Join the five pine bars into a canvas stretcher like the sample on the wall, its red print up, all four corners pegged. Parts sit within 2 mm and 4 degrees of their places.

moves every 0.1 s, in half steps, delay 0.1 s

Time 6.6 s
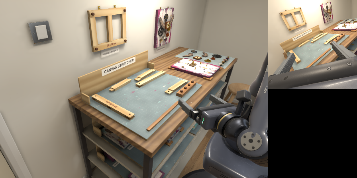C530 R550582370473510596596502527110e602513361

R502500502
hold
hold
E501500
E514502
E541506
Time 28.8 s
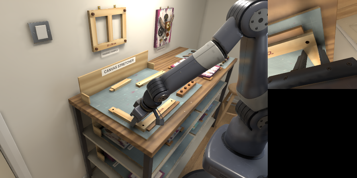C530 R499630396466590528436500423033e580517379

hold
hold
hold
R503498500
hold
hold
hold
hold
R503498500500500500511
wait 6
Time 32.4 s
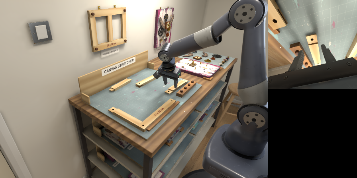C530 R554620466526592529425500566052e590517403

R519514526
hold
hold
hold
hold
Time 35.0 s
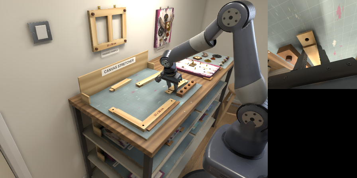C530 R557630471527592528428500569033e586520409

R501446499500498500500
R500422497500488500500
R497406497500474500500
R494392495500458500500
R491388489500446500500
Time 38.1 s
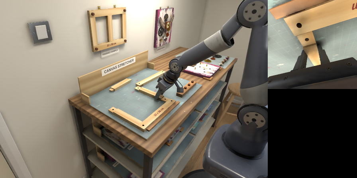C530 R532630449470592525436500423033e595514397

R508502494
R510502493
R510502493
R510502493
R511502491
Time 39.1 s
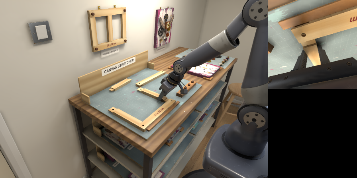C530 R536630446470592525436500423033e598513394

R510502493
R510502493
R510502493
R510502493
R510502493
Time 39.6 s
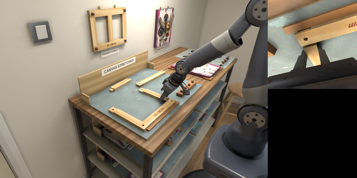C530 R538630444470592525436500423033e599512393

R510502493
R510502493
hold
R507502496
hold
hold
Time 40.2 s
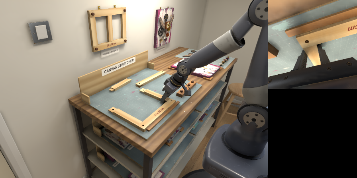C530 R539630443469592526436500424033e601512392

R501500499
hold
R501500499500500500500
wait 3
R503502500499500499511
hold
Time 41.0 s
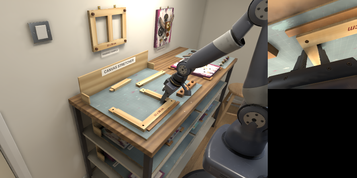C530 R539630443470592525436500423036e600512392

hold
R500498500
R500486500
R499462501
R490446507501510501500
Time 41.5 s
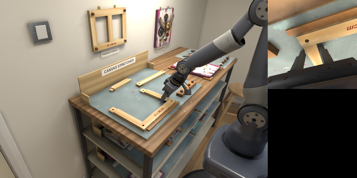C530 R539627443470592525436500423044e602512390

R474446519501526501500
R459462530500538500528
R449480537500548500500
R441494543501556501500
R435500546503562503500
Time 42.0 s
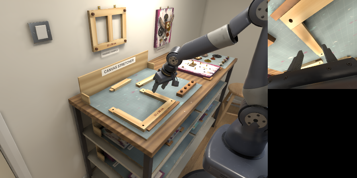C530 R526618452483592536410500457070e595513393

R429500549503566503500
R425500553501570501500
R425500553503570500500
R429500549503568500500
R435498546504562501500
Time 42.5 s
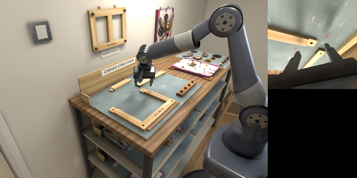C530 R506619466509591541402501519072e570526404

R442498542504554501500
R446498537501550501500
R453498533501544501500
R459500533503536500500
R461504530503526500500
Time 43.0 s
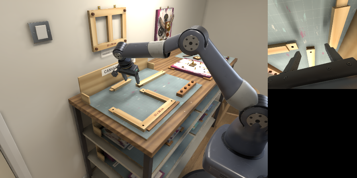C530 R494620475525590536416501555072e552546414

R468506525501516501500
R478512518
R486510512500502500500
hold
hold
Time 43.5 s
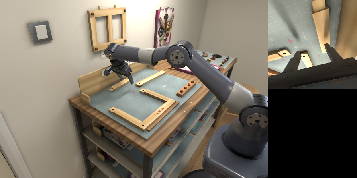C530 R488622479528590534421501561072e546558418

R503498500
hold
R503506500
R503514500
R503520500
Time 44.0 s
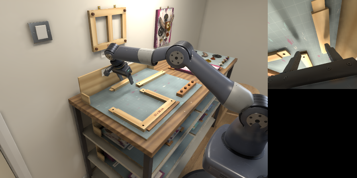C530 R488624479528590534421501561072e546558418

R503520500
R503516500501500501500
R503512500
R504506498
R510506495
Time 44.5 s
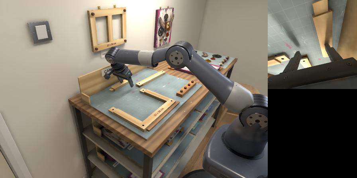C530 R488627479527590536421499561073e546557418

R515506490
R522506485
R525506482
R529506481
R530506479
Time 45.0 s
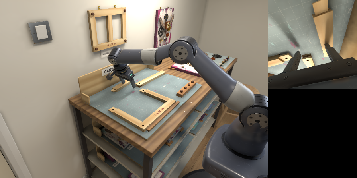C530 R492627476526590536421498561073e549550416

R528504479
R524504484
R519506488
R512496490
R503480491
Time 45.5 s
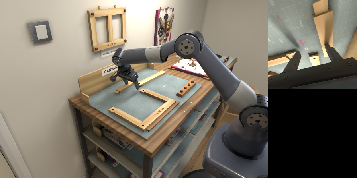C530 R497627472526590536421499561072e552545413

R483474492499500499480
R460480487
R449490485
R446494485
R453496486
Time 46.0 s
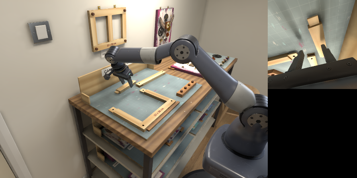C530 R486623469527590535421500561052e546553413

R463498490
R476498494
hold
hold
hold
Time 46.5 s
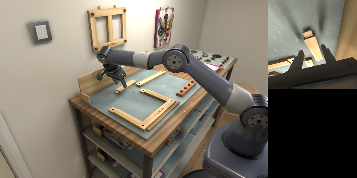C530 R480623468527590535421500561052e542559412

hold
hold
R504498501
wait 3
R499512501500496500500
R497526503500494500500
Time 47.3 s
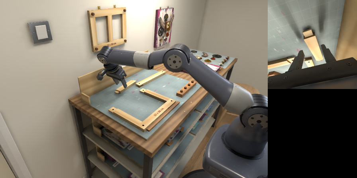C530 R480624468527590535420500560052e542559413

R497530503
R500524503499498501500
R501520501
R503512500500500500472
R501506499
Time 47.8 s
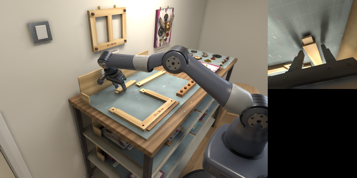C530 R480631469526590535419500559047e541561413

hold
hold
hold
hold
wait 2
R504474498
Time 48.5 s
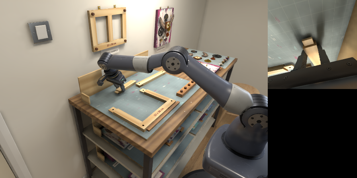C530 R480631468526590536419500559033e541562413

R507454496500498500500
R516452482500486500500
R529466469500476500500
R534478461500466500500
R534492461500460500500
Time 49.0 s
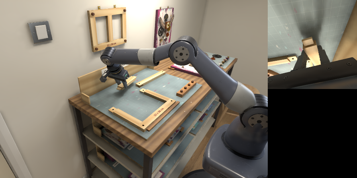C530 R485622462518590540409500541033e549546408

R537498455500454500500
R541498451500450500500
R546498445500444500500
R550498440499438499500
R556498434499432499500
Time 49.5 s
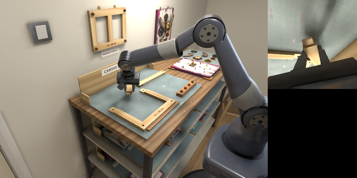C530 R495621449498590544400500496033e566527397

R558500429499430499500
R561500426500426500500
R560504427500426500500
R556510434500432500500
R548518443500444497500
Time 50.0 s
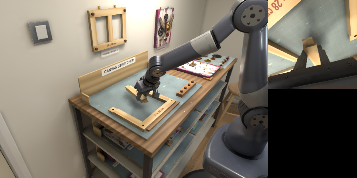C530 R510622430471589534424500435033e589514388

R533530462500466497500
R519536477500484500500
R510524490
hold
hold
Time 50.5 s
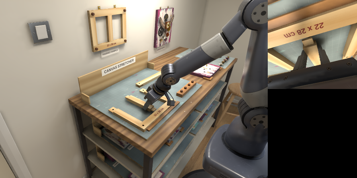C530 R515628423466590529436501423033e591514388

hold
hold
hold
R499500501
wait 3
R503500500
R503504500
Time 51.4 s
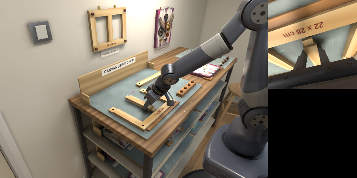C530 R514628424466590529436501423033e590514388

R504508498
R503510497
R504508496
R508504494
R511500494
